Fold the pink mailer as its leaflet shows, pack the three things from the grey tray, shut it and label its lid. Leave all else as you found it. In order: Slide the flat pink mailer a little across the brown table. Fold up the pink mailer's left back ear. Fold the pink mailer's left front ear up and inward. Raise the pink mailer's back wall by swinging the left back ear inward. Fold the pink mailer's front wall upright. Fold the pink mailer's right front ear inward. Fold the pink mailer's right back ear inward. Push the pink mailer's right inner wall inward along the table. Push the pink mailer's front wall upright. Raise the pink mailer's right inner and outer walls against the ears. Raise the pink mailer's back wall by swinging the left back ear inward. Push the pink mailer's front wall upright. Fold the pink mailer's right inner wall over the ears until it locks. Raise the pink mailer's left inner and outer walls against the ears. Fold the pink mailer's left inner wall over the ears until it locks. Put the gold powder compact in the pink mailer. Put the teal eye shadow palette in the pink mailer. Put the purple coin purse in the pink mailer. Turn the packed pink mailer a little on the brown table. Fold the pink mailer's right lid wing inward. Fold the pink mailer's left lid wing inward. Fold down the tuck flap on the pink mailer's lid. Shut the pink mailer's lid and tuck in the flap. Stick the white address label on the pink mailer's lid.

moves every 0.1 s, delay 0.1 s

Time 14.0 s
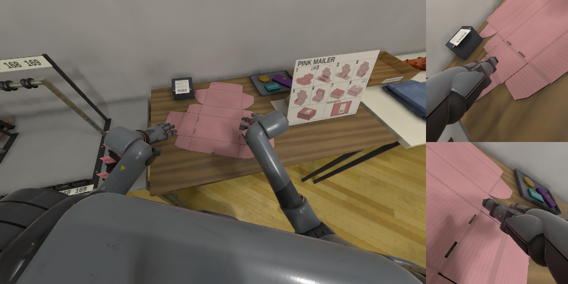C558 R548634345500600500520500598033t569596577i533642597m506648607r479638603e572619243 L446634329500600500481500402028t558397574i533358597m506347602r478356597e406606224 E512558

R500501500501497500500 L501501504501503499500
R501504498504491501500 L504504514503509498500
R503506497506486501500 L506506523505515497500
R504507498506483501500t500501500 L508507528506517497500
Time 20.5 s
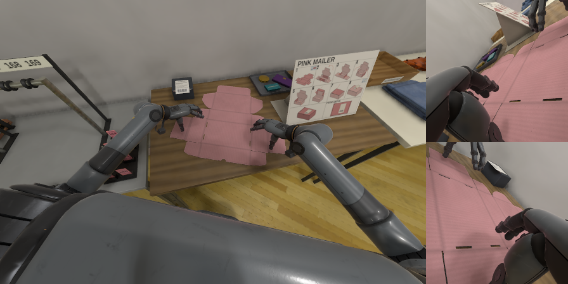C558 R557636342486597518438477575096t517487622i529606623m506607624r482607621e610599233 L475634365534593518421538452096t517513622i529395624m506392625r482392621e402604266 E512558

R472494508497484497500 L508487526505510489500
R472495508497484497500 L508488526505510489500
R472495509496484496500 L507488527504511488500
R471496510496484496500 L506488528504511488500
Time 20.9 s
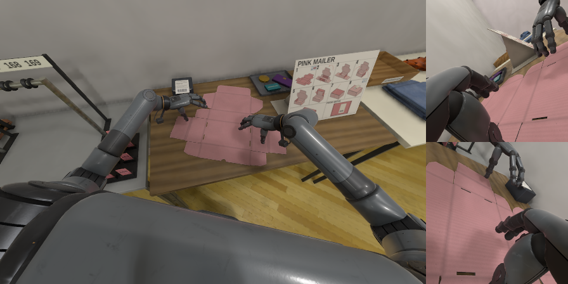C558 R545634345488599510421485559096t517487622i529606623m506607624r482607621e609596248 L479628376552584517422554468096t517513622i529395624m506392625r482392621e408604278 E512558

R472498509496484497500 L506490527505511488500
R475503507497485497500 L506497525505510489500
R479510506498488497500 L505505522504509491500
R487519504499493498500 L503516513502505495500
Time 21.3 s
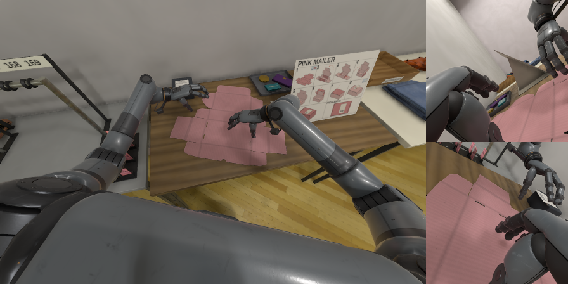C558 R533634349492600502408492539096t517487622i529606623m506607624r482607621e603594263 L483624387568572513430570485096t517513622i529395624m506392625r482392621e420601294 E512558

R495524502 L501523504501502498500
R499516499 L500518499
R501505499
hold
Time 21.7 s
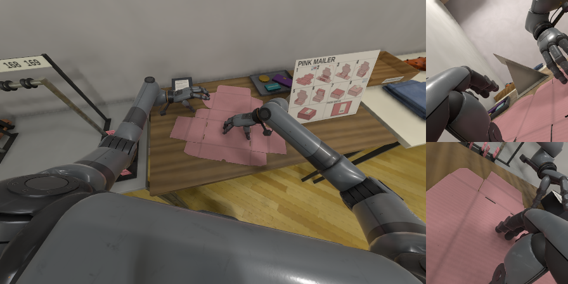C558 R530642350494600500406494533096t517487622i529606623m506607624r482607621e599595266 L484631391573568511433574490096t517513622i529395624m506392625r482392621e427598301 E512558

hold
hold
hold
L499500500
